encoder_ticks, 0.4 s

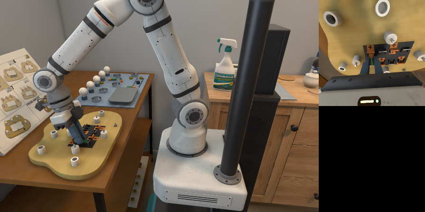R joints -18 17 116 6 62 14, 427 140 822, -28 0 -96, 1 -100 -1, 13. Torso joints 320. Base. Camera 78 702 1261, 12 -88 -46, -99 -13 0
1843,2242,3366,2113,2759,2209,13,320,0,0,2048

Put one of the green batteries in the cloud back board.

1843,2244,3366,2113,2757,2208,28,320,0,0,2048
